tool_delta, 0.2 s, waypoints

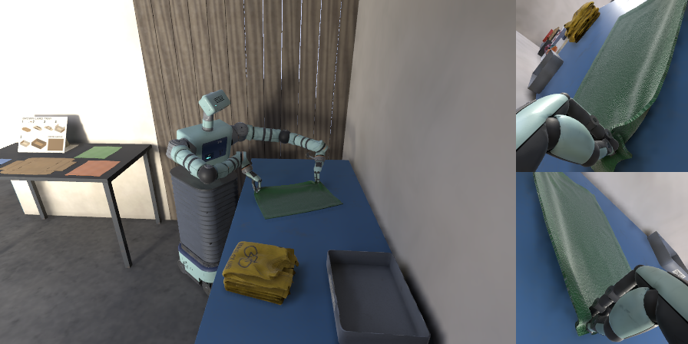R -24 801 1487, 1 100 -3, 79 -3 -62, 0, tips 10 30 105, 18 40 105, 4 44 106. L 335 801 1590, 1 100 -3, 21 3 98, 0, tips 11 -35 104, 17 -34 102, 2 -44 107. Base. Camera 848, -1 42 91, 100 2 0

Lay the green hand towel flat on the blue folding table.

R504495506501501500500t508537478i496476485m500486492 L502506506499501502500t507466479i497518488m503518490 B500500500
